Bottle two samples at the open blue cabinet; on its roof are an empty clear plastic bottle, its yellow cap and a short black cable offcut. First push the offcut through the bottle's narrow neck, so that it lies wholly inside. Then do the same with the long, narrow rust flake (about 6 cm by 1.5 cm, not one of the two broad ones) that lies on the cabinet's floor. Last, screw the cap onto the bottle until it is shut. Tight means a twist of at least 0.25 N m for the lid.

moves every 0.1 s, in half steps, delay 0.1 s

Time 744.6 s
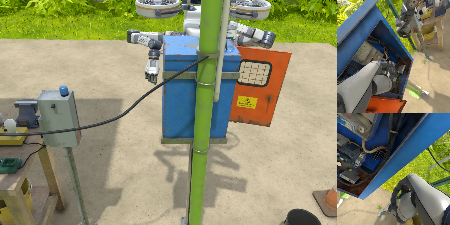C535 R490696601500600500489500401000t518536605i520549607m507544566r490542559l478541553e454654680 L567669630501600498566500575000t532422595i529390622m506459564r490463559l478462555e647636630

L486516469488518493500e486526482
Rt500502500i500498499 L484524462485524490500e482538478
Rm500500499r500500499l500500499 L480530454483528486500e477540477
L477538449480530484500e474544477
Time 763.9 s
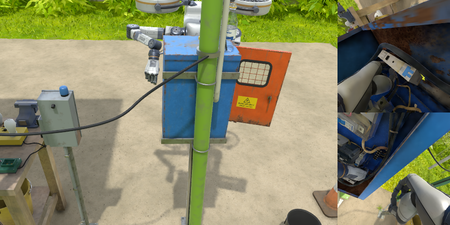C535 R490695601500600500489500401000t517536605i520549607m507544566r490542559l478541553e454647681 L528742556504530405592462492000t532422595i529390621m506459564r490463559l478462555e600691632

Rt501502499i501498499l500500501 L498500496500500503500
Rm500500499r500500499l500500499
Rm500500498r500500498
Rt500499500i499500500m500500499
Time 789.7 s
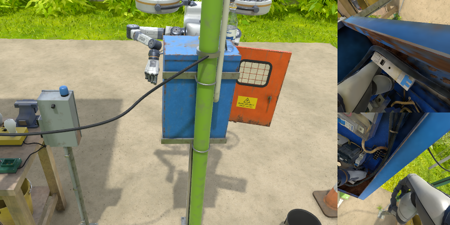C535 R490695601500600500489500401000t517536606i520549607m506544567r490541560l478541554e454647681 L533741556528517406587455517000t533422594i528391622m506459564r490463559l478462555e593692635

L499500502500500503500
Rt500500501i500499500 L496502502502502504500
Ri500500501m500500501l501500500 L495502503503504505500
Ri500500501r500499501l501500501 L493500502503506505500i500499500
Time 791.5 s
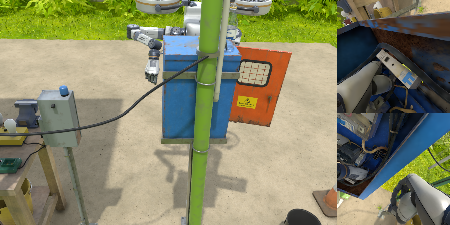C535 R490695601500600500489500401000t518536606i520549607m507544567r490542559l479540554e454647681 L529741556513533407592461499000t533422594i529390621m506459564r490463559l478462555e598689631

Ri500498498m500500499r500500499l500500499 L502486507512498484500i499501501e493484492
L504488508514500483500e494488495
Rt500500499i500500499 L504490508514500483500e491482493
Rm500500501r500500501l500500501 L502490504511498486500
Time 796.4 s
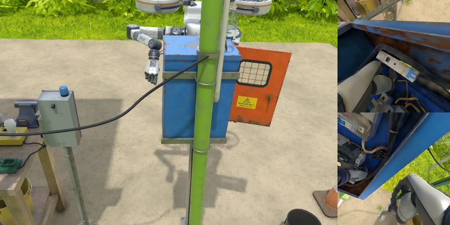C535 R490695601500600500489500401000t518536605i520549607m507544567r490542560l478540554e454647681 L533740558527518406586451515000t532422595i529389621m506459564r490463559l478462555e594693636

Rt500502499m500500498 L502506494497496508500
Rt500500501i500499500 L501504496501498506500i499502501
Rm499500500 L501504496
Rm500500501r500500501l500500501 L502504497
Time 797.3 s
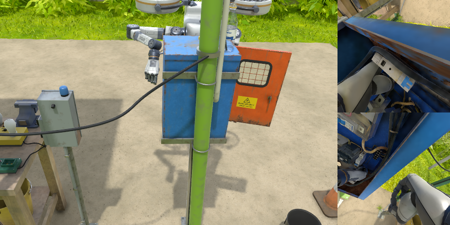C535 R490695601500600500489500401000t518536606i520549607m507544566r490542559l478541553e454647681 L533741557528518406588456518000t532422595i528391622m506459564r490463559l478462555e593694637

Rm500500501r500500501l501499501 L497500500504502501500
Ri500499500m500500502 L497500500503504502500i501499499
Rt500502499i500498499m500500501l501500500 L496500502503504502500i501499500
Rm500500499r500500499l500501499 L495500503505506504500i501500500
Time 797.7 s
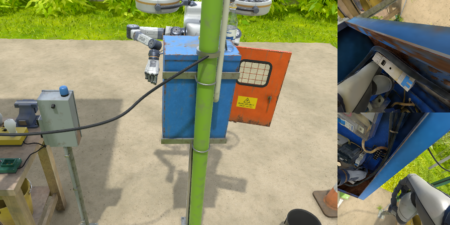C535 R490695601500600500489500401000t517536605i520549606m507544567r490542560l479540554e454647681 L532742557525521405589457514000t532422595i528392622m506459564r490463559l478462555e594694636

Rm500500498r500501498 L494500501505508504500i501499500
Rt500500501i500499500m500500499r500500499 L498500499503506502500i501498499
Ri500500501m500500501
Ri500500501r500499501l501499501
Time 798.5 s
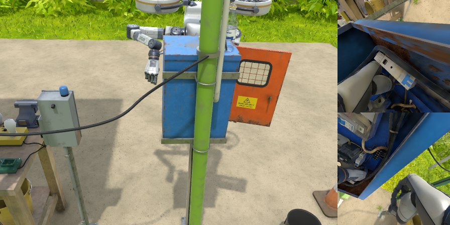C535 R490695601500600500489500401000t518537605i520549606m506544567r490542560l479540554e454647681 L531742557521524405590458510000t532422595i528391621m506459564r490463559l478462555e596694635

Rt501500500i499500500m500500499r500500499 L492502504500498500500i501498500
Rt500500499m500500501r500499501l500499501 L495502503500496500500i501497499
Rt500500499m500500502 L495502503500496503500
Rt500502499i500498499 L492502504
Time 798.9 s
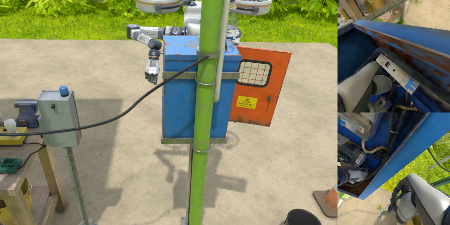C535 R491695601500600500489500401000t518536605i520549607m507544566r490541559l478540554e454647681 L531742558523524406591459512000t532422595i528391622m506459564r490463559l478462555e594694636

Rm500500499r500501499l501500500 Li502496499m500501500
Rl500501499 L490500503
Rt500501500i500499499m500501498r500501498
Rt500500501i500500499m500501500r499500500 L490500503500498500500
Ri500500499m500500501r500499501l501500501
Ri500499500m500499502l501499501 Lm499500500
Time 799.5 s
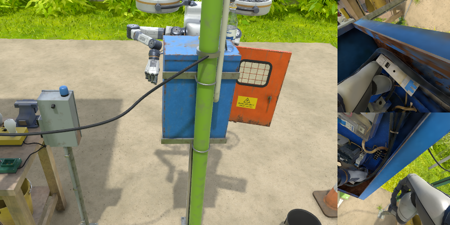C535 R491695601500600500489500401000t518536606i520549606m507545566r490542559l478541553e454647681 L531742558523524406591460512000t532422595i528392623m506460564r490463559l478462555e594694636

Rt500502499i500498500 L493500499501502498500i503495498
Ri500498499m500500499r500501499l500500499 L494500498500506497500
L498500496500508497500m500499500
Rt500500499i500500499 L501500496501510496500i502495497
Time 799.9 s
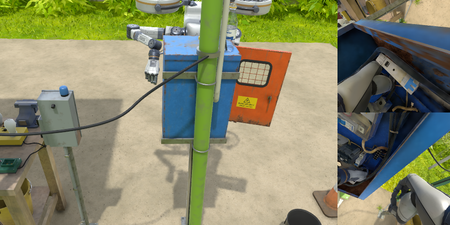C535 R490695601500600500489500401000t518537606i520549607m507544566r490542559l478541553e454647681 L530742557520524405591459508000t532422595i529392623m505460564r490463559l478462555e596693635

Rm500500501r500500501l500500501 L501500496501510496500i502494497
Rr500499501 L498502496501510498500i502494497
Rt500501500i500499500m500500502 L498502496503508500500i501494497
Rt500502499i500498499m499500500 L498502496504508501500
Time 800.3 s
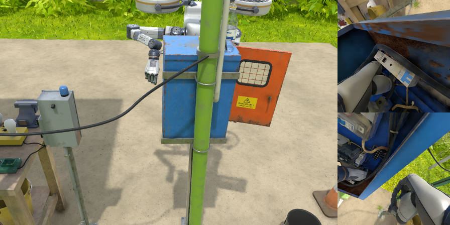C535 R490695601500600500489500401000t517536605i520549606m507544567r490541560l478541554e454647681 L530741556513525404591458502000t532422595i529390622m505459564r490463559l478462555e598692634

Rm500500499r500501499l501500499 L497502498503506502500
Rr500501498 Li501497498
Rt500500501i500500501r500501499
Ri500500501m500500501r499500500
Ri500499500r500499501l500500501 Li501499500
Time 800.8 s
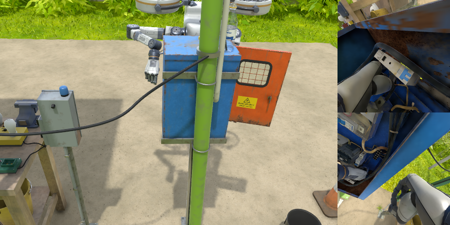C535 R490695601500600500489500401000t517536606i520549607m507544566r490542558l479541553e454647681 L529742556510526404591459499000t532422594i529387619m505459564r490463559l478462555e598692633

Rt501502499i501498498 L500498500503498502500i501500500
Rm500500499l500501500 L500496500506498505500t501500500i501500501
Ri500498499r500501499 L498496499505502507500i500501501
Rt500500499i499500500l500500499 L494498501503508505500i499502502
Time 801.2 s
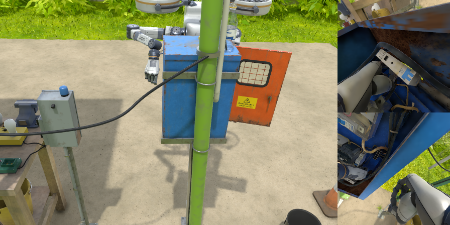C535 R490696601500600500489500401000t518537605i520548606m507544566r490542559l478541553e454647681 L529741556509529405592462497000t533422594i530387620m505459564r490463559l478462555e599692633

Rt499500500m500500501r499500500l500499500 L492500501502510504500i499503501
Rt500501500r500499501l500499501 L490500500502508504500t499500500
Rm500500502 L490502500503508505500
Rt501502499i501498499m499500500l501500500 L489502501505508504500
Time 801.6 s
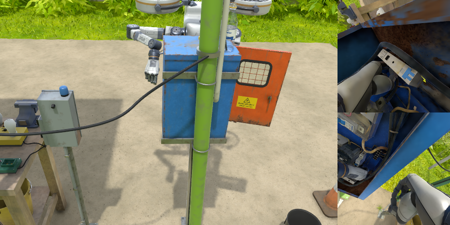C535 R490695601500600500489500401000t517536605i520549607m507544567r490541559l478540554e454647681 L526742556501532405593466489000t532422594i529390621m505459564r490463559l478462555e600691632

Rm500500499r500501499 L493502499505506504500
Ri500498499m500501498l500501499 L494504501505506504500
Rt500499500i499500500 L494504501
Rt500500501m500500501 L497504500502502501500
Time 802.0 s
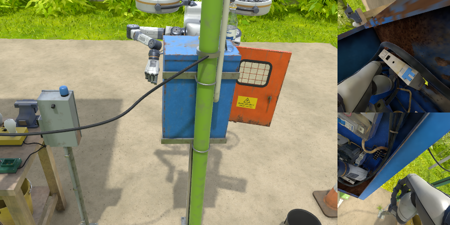C535 R490695601500600500489500401000t518536605i520549607m507545565r490542559l478541553e454647681 L526742556497534406593468486000t532422594i529391621m505459564r490463559l478462555e600690631

Rt500500501r500499501l501499501 L497504500500502500500
Rt500502499i500498499 L499504502
Rm500500499r499500500l501500500 L500502503498498499500
Rl500501499 L503500505498496496500i500499500
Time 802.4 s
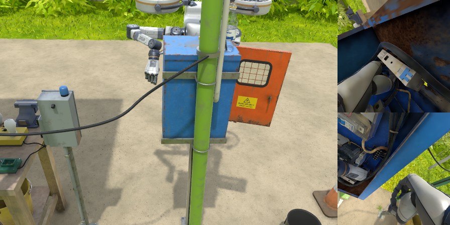C535 R490696601500600500489500401000t518537605i520549607m507544566r490542559l479541554e454647681 L526743556498534406593467486000t532422594i529391621m505459564r490463559l478462555e599690631

Rt501500500i500500499r500501499 L505498507497494495500
Rt501500500m500500501r500500501l500500501 L507498508497494495500
Rt500501500 L508498506498494496500
Ri500499500m500500502 L508498506498494496500
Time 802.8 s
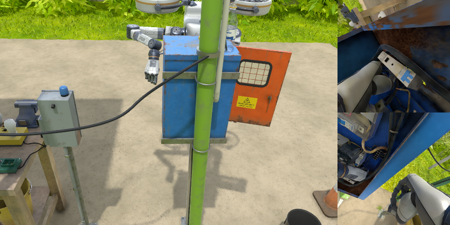C535 R490695601500600500489500401000t518536605i520549606m507544566r490542560l478541554e454647681 L527742557502532405593464490000t532422594i529390621m505459564r490463559l478462555e601691632

Rt500502499i501498499m499500500r500500499l501500500 L508498503498492496500
Ri500498499m500500499l501500499 L508500503501492496500
Rt500501500i500499500r500501498l500500498
Rt500499500r500500499l500500499 L503500500500498497500i500501500
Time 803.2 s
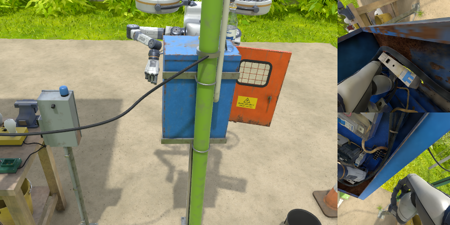C535 R490695601500600500489500401000t518537605i520549607m507544566r490542558l478541553e454647681 L529742558507532406592461494000t532422594i528389621m505459564r490463559l478462555e601691632

Rt500499500m500500501r500500501l500500501 Li501501500
Rt500501500
Rt500503499i500498499
Rm500500499r500500499l501500499
Rt500501499i500499499 L503500500501498498500
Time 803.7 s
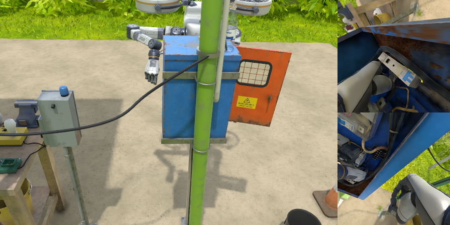C535 R490695601500600500489500401000t517537605i520549607m507544567r490542560l478541554e454647681 L529742558508532406592461494000t532422594i528390621m505459564r490463559l478462555e601691632

Rt501500500i500500499m500501500r500500499l501500500 L503498500501496496500
Rm500500501r500500501 L506496499501494493500
Rm500500502 L506496499502494491500
Rt500501500i500499500l500499501 L503498500502494491500
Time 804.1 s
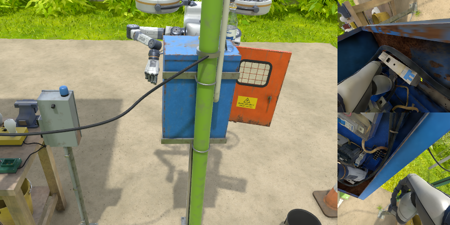C535 R490695601500600500489500401000t518536605i520549606m507544566r490542559l479541554e454647681 L530742558512532406591458497000t532422594i529390621m505459564r490463559l478462555e600690631

Rt500502499i500498499m499500500l500499500 L503498500501494493500
Rm500500498r500500499l500500499 L505498497499494492500
Rr500501498 L505496497499494492500
Rt500499500i500499500r500500499 L502498497499496494500i501500500
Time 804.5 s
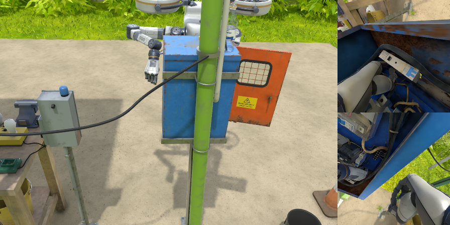C535 R490695601500600500489500401000t518537605i520549606m506544566r490542559l478540554e454647681 L531741558518532407588452501000t532422594i529390621m505459564r490463559l478462555e597689631

Rt500500501m500500501 L500500500
Rt500500501r500499501l500500501
Rt500501500m500500502r500500501
Rt500502499i500498499m499500500 L500500500i500499500
Rm500500499r500501499l500500499 L500498500498498499500
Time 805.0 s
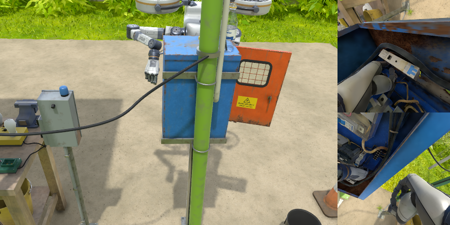C535 R490695601500600500489500401000t518536606i520549607m507544567r490542560l478541554e454647681 L531741558520531407587451502000t532422594i529391621m505459564r490463559l478462555e597689631

Rm500501498 L500494500496498499500
Rt500500499i500500499 L500494500493498499500
Rm500500501r500499500l501500501 L504498498488496499500
Rr500499501 L505502497486494499500i500501500
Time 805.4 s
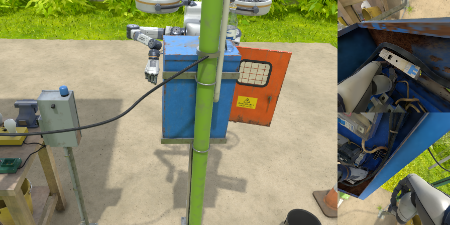C535 R490695601500600500489500401000t518536605i520549606m507545565r490542558l478540553e454647681 L532740557522526406587450507000t532422594i529389621m505459564r490463559l478462555e596690632

Rt500501500m500499502r500499502 L504502495486494499500
Rt500502499i500498499m500500501r499500500 L501502496488496499500
Rm500500499l500500499 L500502497490496500500i499501501
Rm500501498r500501498 L501504498493498499500
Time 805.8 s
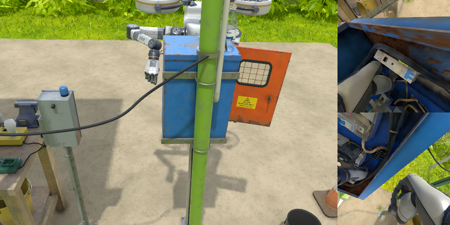C535 R490695601500600500489500401000t517536605i520549606m507544567r490541559l479540554e454647681 L532740557526517405586451514000t532422594i530390621m505459564r490463559l478462555e594692635

Rt500500501i500500501m500500499 L501506498
Rm500500501r500500501 L501504498500500503500i499502500
Rl500500501 L499502502503500505500i499501500
Rt500502499i500498499 L498502503503500505500
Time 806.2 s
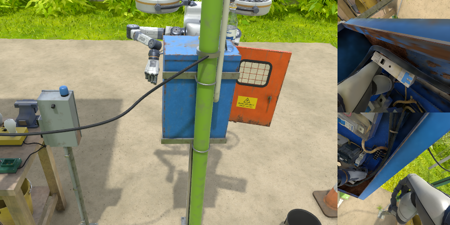C535 R490695601500600500489500401000t517536606i520549607m507544566r490542559l478540553e454647681 L532741557525517405587452515000t532422594i529391622m505459564r490463559l478462555e594692635

Rm500500499r500500499l501500500 L498502503503502505500i500499500
Rr500501498l501501499 L498502503506502505500
Rt501500500i500500499r500501499 L498500503506504505500
Rm500500501r500500501l500500501 L498500503505504504500
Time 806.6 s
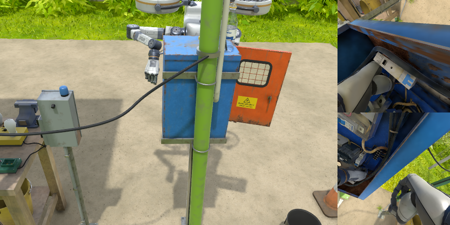C535 R490695601500600500489500401000t517536605i520548607m507544566r490542558l479541553e454647681 L531741557523522405589455511000t532422594i528390622m505459564r490463559l478462555e595692634

L499500502503504502500
Rt500501500m500500502 L497500500503504502500
Rt500502499i500498499m499500500 L497500500502506504500
Rm500500499r500500499l500500499
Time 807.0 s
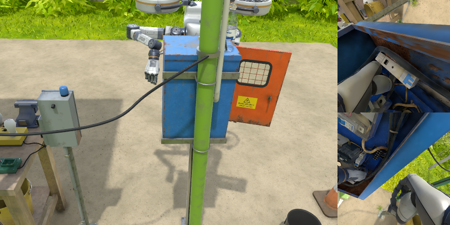C535 R490696601500600500489500401000t518536606i520549606m507544567r490542560l478541554e454647681 L531741558519524405590457507000t532422594i528390622m505459564r490463559l478462555e597692634

Rm500500498r500500498
Rt499500500i500500501
Rt499500500i500500501m500500501r499500500l501500500
Rt501500500i500499500r500500501l501500501
Rt500501500i500499499m500500502r500500502 L500498500502500501500
Rt501502499i501498498m499500500r500500501 L500494500
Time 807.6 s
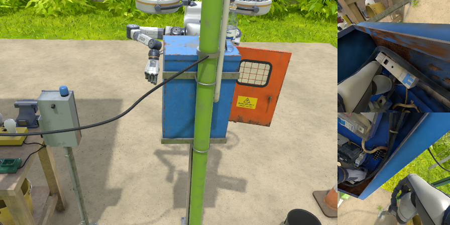C535 R490695601500600500489500401000t518536606i520549607m507544567r490542559l479541554e454647681 L531741558518525405590458506000t532422594i528390622m505459564r490463559l478462555e598692634

Rm500500499r500500499l500500499 L497494498503504502500
Rt500501499i500499499m500501498 L494498495503510505500
Ri499500500m500500499r500500499 L491500493503512505500
Rm500500501r500500501l501500501 L491500493503512505500
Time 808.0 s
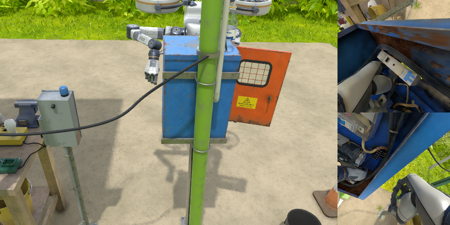C535 R490695601500600500489500401000t518536605i520549606m507544565r490542559l478541553e454647681 L530741557512527405592460500000t532422594i529390622m505459564r490463559l478462555e599691632

L492500494503510505500
Rt500501500m500500502 L495500493505508504500
Rt500502500i500498499m500500501 L497502498
Rm500500499r500500499l500500499 L498504499
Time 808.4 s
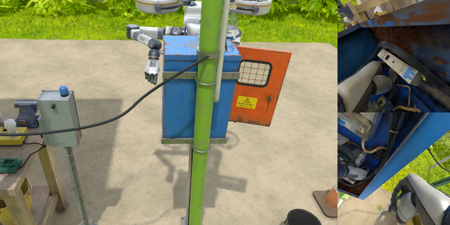C535 R490695601500600500489500401000t517536605i520549607m507544567r490542560l479540554e454647681 L528741556506530405592462494000t532422594i529390621m505459564r490463559l478462555e599690631

Rr500501498 L500506500
Rt501500500i500499500r500500498 L500506500
Rm500500501r499500500 L502504501
Rr500499501l500500501 L505502504498498499500
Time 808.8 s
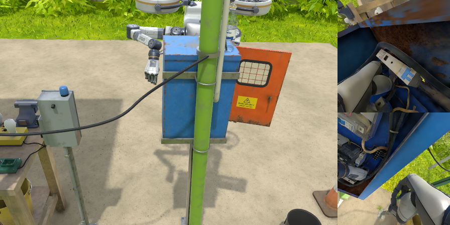C535 R490695601500600500489500401000t518537606i520549607m507544566r490542558l479540553e454647681 L528742556506530405592462494000t532422594i529390622m505459564r490463559l478462555e599690632

Rr500500502 L508500503500494497500
Ri500500499m500500501 L508498503499492494500
Rt500502499i501498499 L506496505498492493500
Rm500500499r500500499l501500499 L505496507498490493500
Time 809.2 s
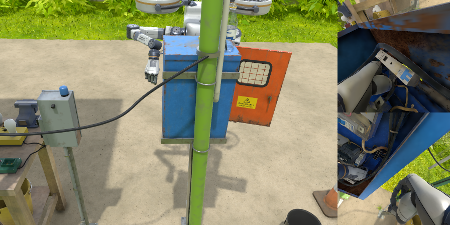C535 R490695601500600500489500401000t518536606i520549607m507544567r490542560l478540554e454647681 L529742556511529405591460498000t532422594i528390622m505459564r490463559l478462555e599691632

Ri500498499r500500498 L506498505496488492500
Rt500500499i499500500 L503498505495486493500
Rt500500499m500500501r499500500 L502498504495490496500
Rt500500499r500500501l500500501
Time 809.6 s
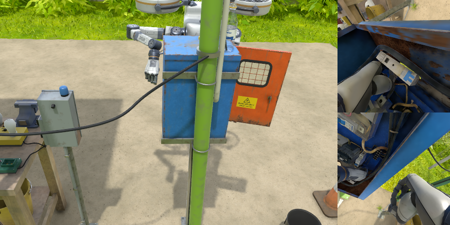C535 R490696601500600500489500401000t518536605i520549607m507544566r490542559l479540553e454647681 L531741558521525406589455508000t532422594i528390622m505459564r490463559l478462555e596692633

Rt500501500i500499499
Rt500502500i500498499m500501500
Rm500501499r500500499l500500499
Rm500501498r500500498l500501499 L500498500
Rt501500500i500500499m500500499r500500499 L500494500498500499500
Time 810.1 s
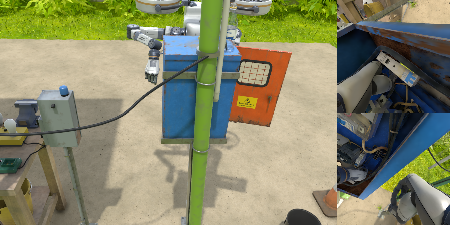C535 R490696601500600500489500401000t518537605i520549607m507545566r490542558l478541553e454647681 L531741558521525405589455508000t532422594i529390622m505459564r490463559l478462555e596692633

Rt501500500m500499501l501500500 L501494498495498496500
Rt500500499r500500501l501499501 L502496497492496494500
Rt500501500i500499500m500500502r500500502 L501498496492496494500
Rt500502499i500498499m499500500r500500501 L502500494492496494500
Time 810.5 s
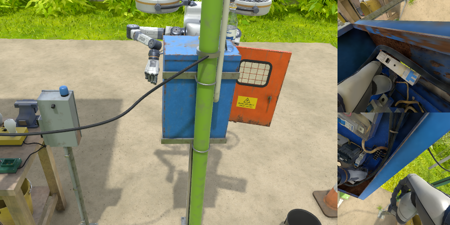C535 R490695601500600500489500401000t518536605i520549606m507544567r490542559l479540554e454647681 L531740557524520405587452512000t532422594i529389621m505459564r490463559l478462555e595692634

Rm500500499r500500499l500501499 L502500494491496495500
Rm500500498 L501500496492498497500
Rt500499500i500499500 L502502497i499502500
Rt500499500i500500501m500500501r499500500l500500501 L502506494502500501500
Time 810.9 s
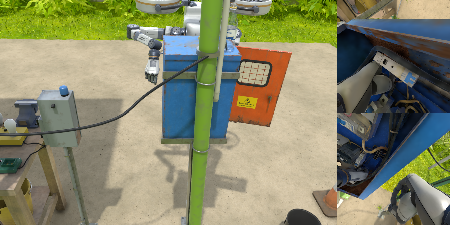C535 R490695601500600500489500401000t518536605i520549607m507544565r490542558l478541553e454647681 L532740557526515404586451515000t532422594i529390621m505459564r490463559l478462555e592692635

Rt500500501i500500501r500500501 L501506496503500505500
Rt500501500i500499500l500499501 L499504502504502508500
Rt500503499i500498498 L498502503505504509500t500501501i500499500
Rm500500499r500500499l501500499 L498502503505506509500
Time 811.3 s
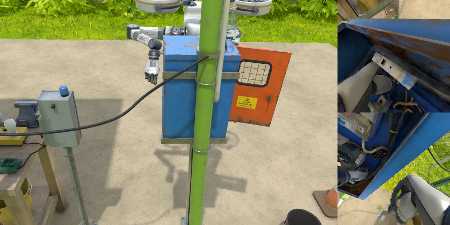C535 R490695601500600500489500401000t518536606i520549607m507544567r490542559l478540554e454647681 L531741557523519405588454513000t532422594i528391621m505459564r490463559l478462555e594692635

Rm500501498r499501498 Li500500501
Rt501500500i500501500m500501499r499500499 Li500499500
Rt501500500i500500501m500500501l500500501
Rt500499500i500499500r500500501
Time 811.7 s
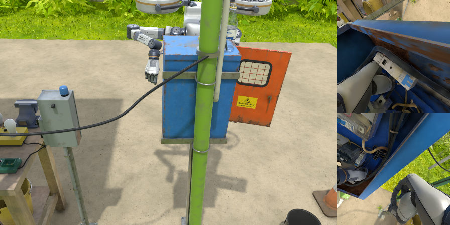C535 R490696601500600500489500401000t518536605i520549607m507544566r490542559l478541553e454647681 L531741557521520404589456510000t532422595i528390621m505459564r490463559l478462555e595693635

Rt500501499m500499502r500500502 Lt500499500
Rt500502499i501498498m499500500r500500501 L498502499502502501500
Rm500500499r500500499l500500499 L497502498503506502500
Rt500501500i500499499m500501498 L495502496504508501500i501500500
Ri499500500m500500499r500500499 L494502495506510502500
